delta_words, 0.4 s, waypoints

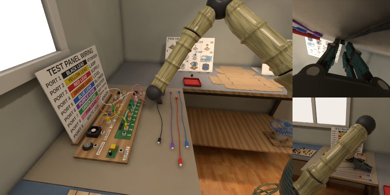R 101 444 866, 25 35 90, -96 0 27, 20. Camera 462, 0 51 86, 100 0 0

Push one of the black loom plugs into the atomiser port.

R left 1 up 2 near 3 tipnear 1 close 20
